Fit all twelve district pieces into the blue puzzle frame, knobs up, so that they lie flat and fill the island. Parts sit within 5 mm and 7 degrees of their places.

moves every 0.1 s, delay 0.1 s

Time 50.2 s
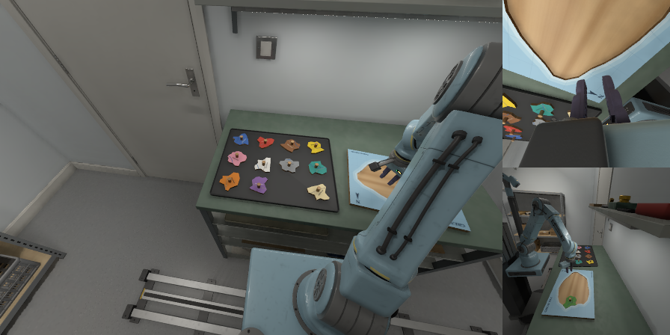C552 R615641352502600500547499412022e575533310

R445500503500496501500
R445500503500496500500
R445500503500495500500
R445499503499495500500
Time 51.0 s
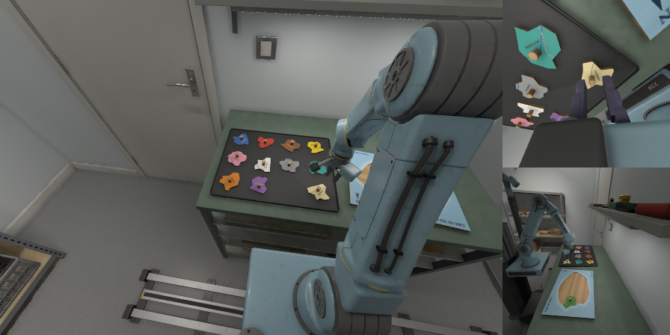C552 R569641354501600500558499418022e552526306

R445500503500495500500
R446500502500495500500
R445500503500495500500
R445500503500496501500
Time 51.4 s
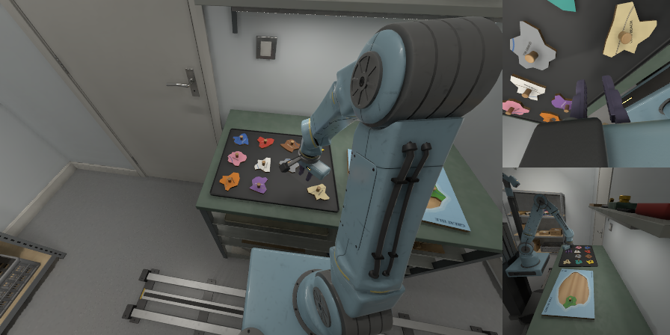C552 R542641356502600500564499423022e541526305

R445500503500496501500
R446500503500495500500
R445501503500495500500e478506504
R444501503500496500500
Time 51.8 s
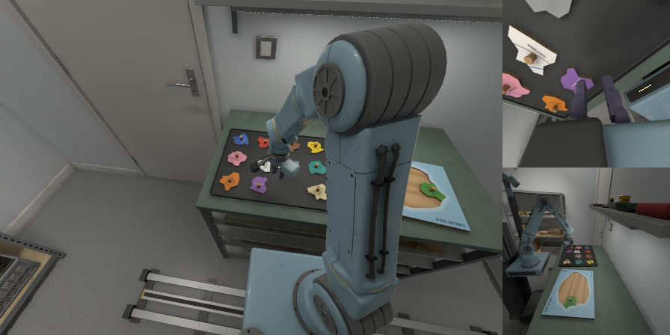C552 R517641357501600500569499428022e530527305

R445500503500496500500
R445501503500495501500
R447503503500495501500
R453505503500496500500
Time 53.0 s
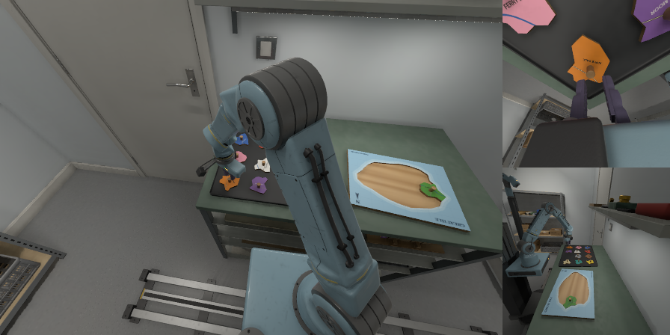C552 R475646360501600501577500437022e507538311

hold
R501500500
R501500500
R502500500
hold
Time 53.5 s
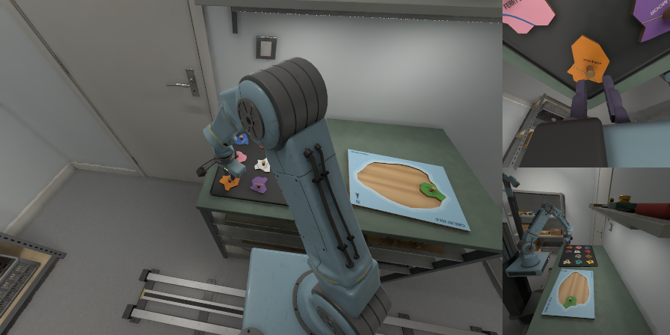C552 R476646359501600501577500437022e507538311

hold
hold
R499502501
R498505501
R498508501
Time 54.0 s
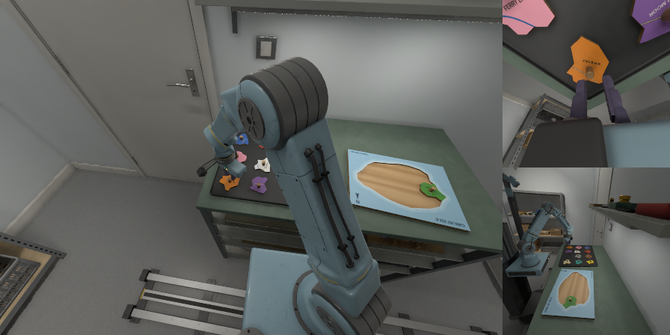C552 R476647360501600501577500437022e507538311

R499510500500500501500
R500513500
R500515500
R500512499
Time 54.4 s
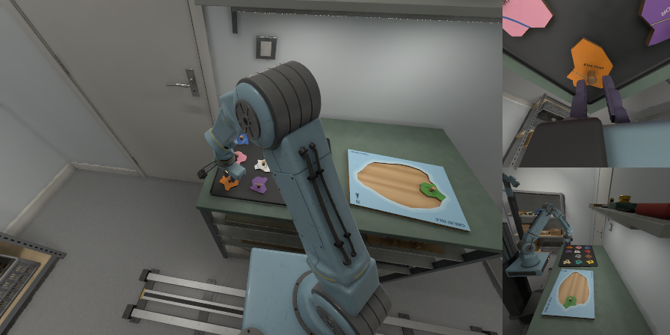C552 R475650360500600501577501437022e506540313

R501508499
R501504499
hold
R500500500
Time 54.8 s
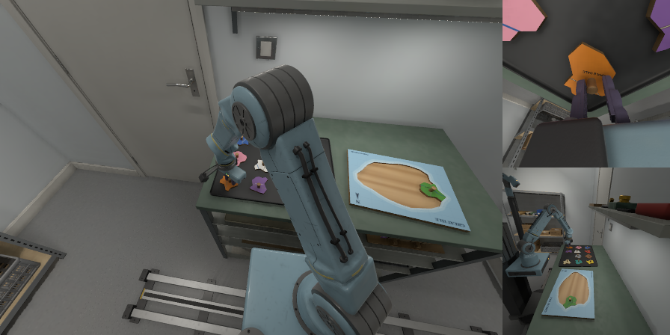C552 R476655360500600501577501437022e505542315

R500500500500500500478
hold
hold
hold
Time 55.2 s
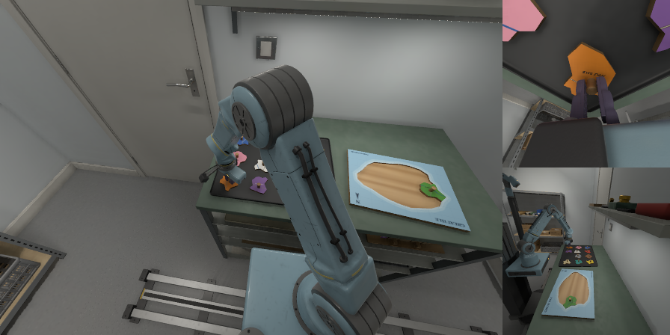C552 R476655359500600501577501437014e505542315

hold
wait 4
R499500500
hold
hold
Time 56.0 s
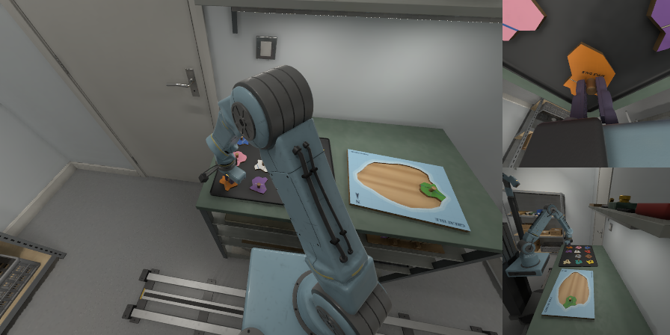C552 R475655359500600501577501437013e505542315

hold
R501489500
R504478500
R515471501500498500500
R527470501500496500500
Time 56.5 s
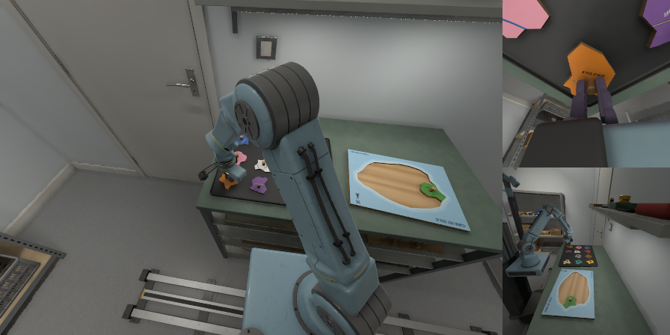C552 R476650359500600501577501437013e507540313

R540476501500495500500
R549484500499494500500
R554492501499493500500
R555496501500493499500
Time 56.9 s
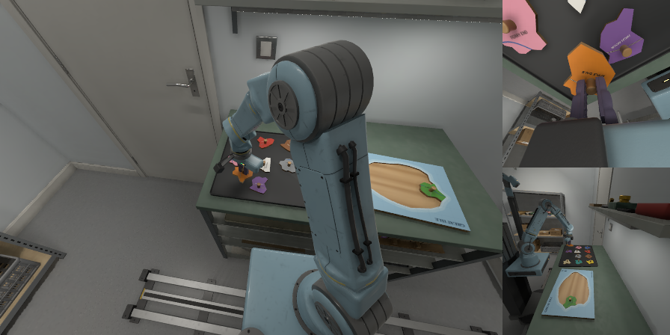C552 R492640360500600500582501443013e519532308

R554498501500493499500
R553500501500493500500
R555500501500493500500
R554500501500493500500
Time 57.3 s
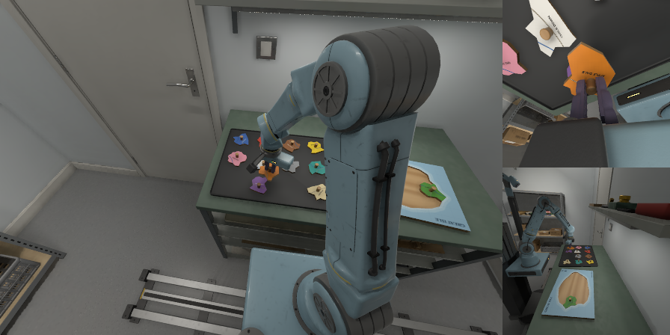C552 R517639360500600500588500452013e532528307

R554500501500493500500
R555500501500493500500
R554500501500493499500
R554500501500493499500
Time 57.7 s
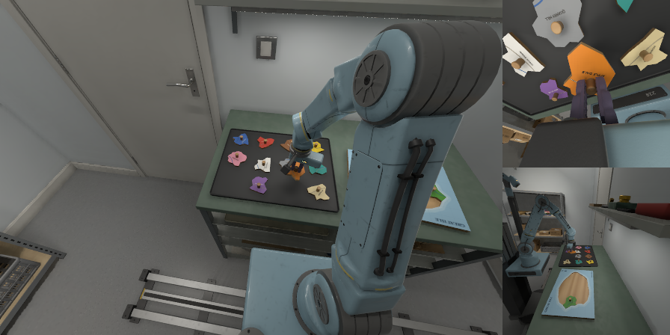C552 R541639360500600500592501462013e544527307

R554500501500493500500
R555500502500493500500
R554500502500493500500
R554500501500493500500
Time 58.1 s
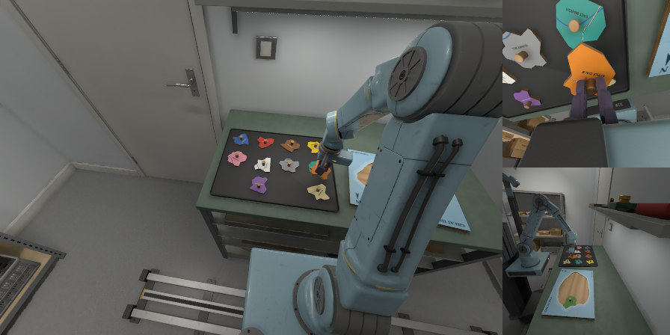C552 R565639361500600500596500472013e555527308

R554499501501493500500
R554500501501493500500
R555500501500493500500
R555500501500493499500
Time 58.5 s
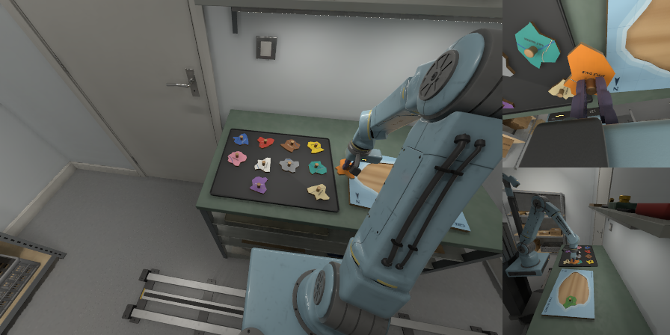C552 R589639361500600501599500483013e568530308

R554500501500493499500
R554500501500493500500
R554500501500493500500
R554500501500493500500
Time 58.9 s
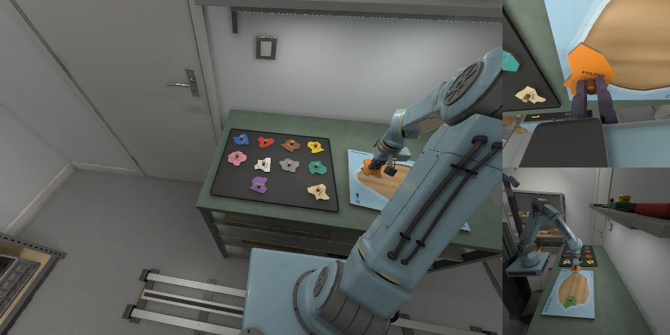C552 R613639362500600500600500494013e581534309

R554500502501493500500
R554501502501493500500
R555501501500493499500
R554503501500493499500
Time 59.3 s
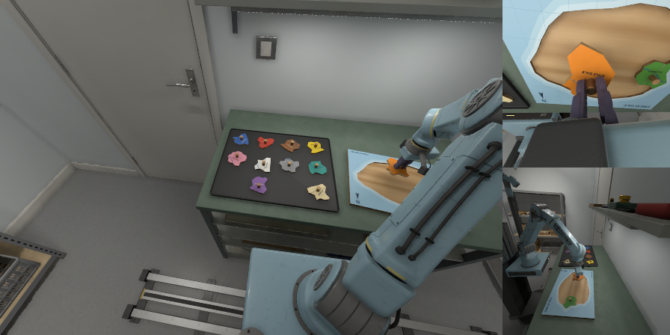C552 R637639362500600500600500505013e595542310

R551507501500493500500
R547511501501494500500
R536516501501496499500
R526520500500497499500
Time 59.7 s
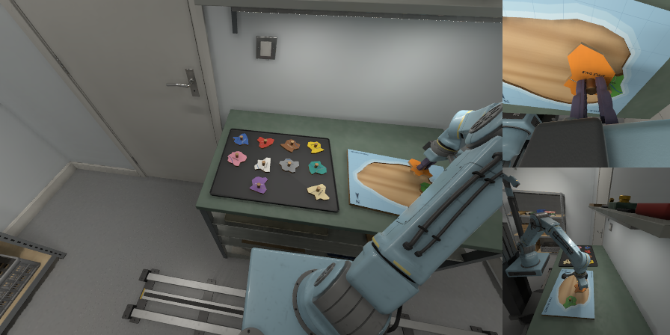C552 R660642362500600500599500516013e608553312

R513520501500498500500
R505517500
R501509500
hold
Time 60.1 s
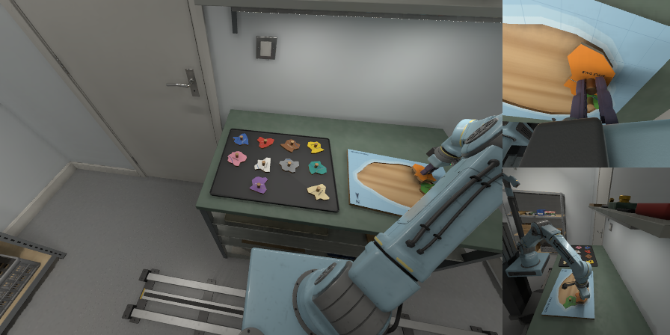C552 R667650362500600500598500519013e614561313

hold
hold
R499500500
R499501499
R500502499
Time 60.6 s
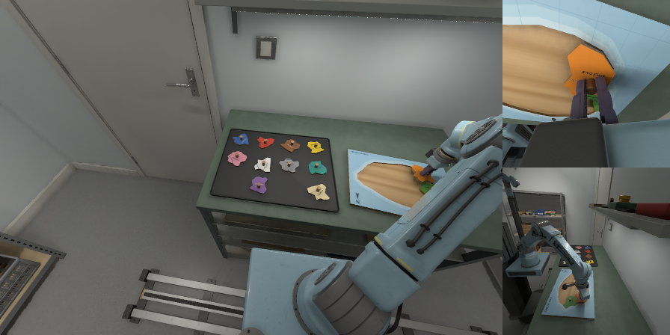C552 R667651362500600500598500519013e614561313

R500503500
R500504500
R500505500
R500506500
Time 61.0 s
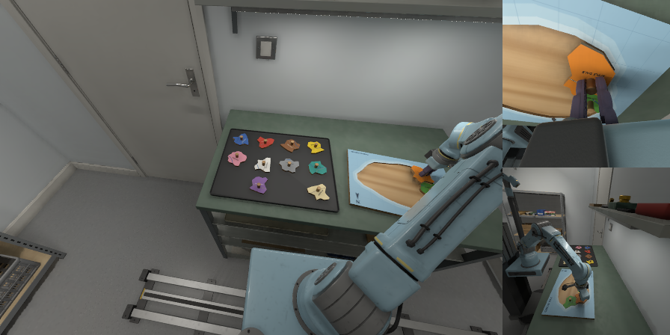C552 R667652362500600500598500519013e614562313

R501505500500501499500
hold
R500501499
hold
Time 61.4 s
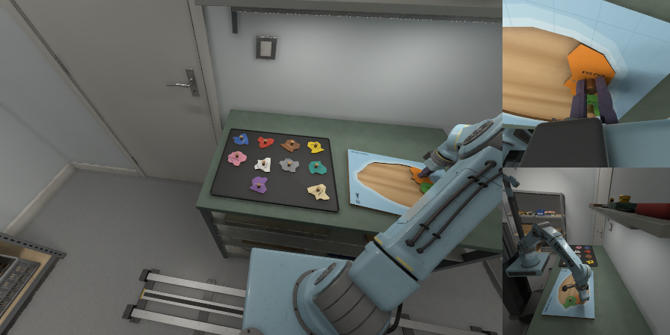C552 R667654362501600500598499518013e615563314

R500500500
R500500500500500500510
R500500500500500500509
hold
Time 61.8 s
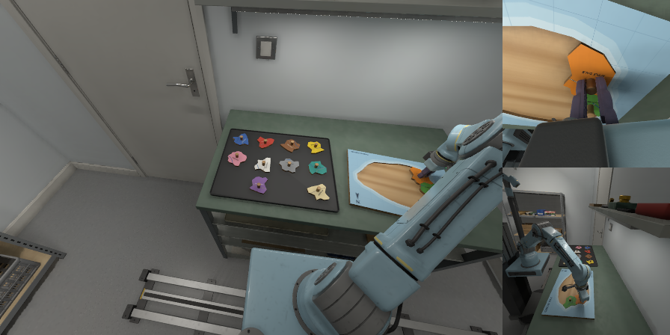C552 R667654362501600500598499518016e615563314

hold
hold
hold
R499489500
R496478501
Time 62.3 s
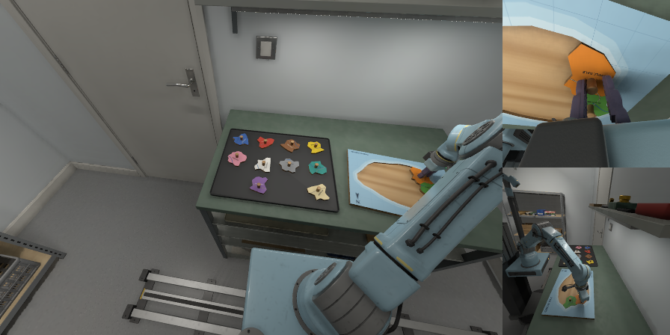C552 R667654362501600500598499518023e615563314

R483472505500499500500
R470474509500497501500
R458480513500495500500
R452489514499495500500
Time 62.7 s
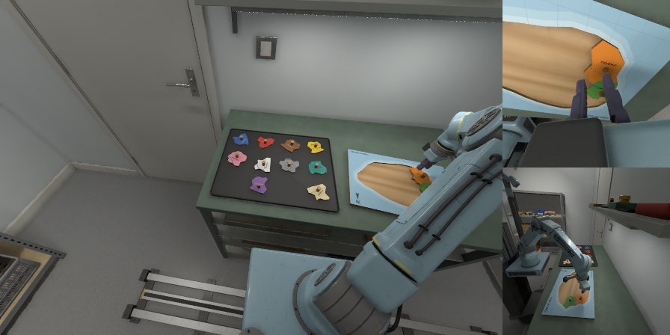C552 R658642365501600501598499521023e609555313

R449496516499495500500
R449498516500495500500
R449499516500495500500
R449500516500495501500
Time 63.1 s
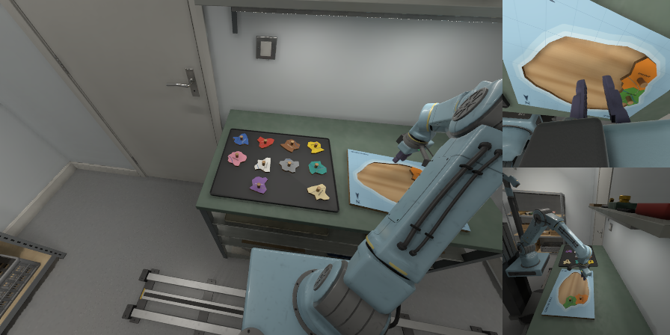C552 R638640371501600500596499527023e597547315

R449501516500495501500
R450500515500495500500
R449500515500495500500
R449499516500495500500
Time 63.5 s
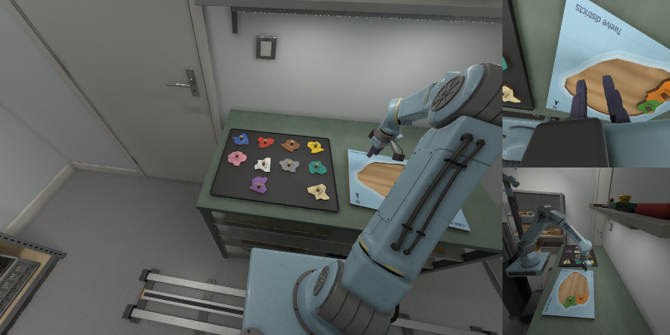C552 R613641379501600500594499535023e586543318

R449499516500495500500
R449500516500495500500
R449501515500495500500
R449500515500495500500
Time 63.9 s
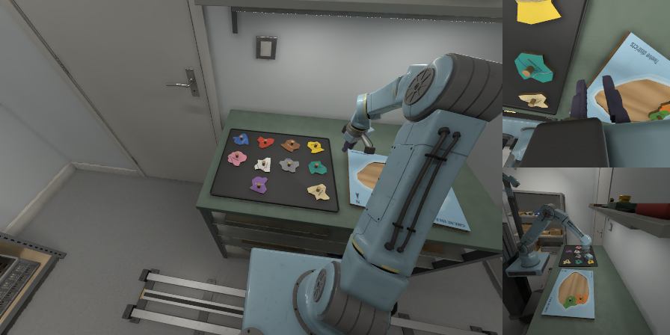C552 R590640386501600500591499542023e575541322

R449500516500495500500
R449500516500495500500
R450500516500495500500
R449500516500495501500
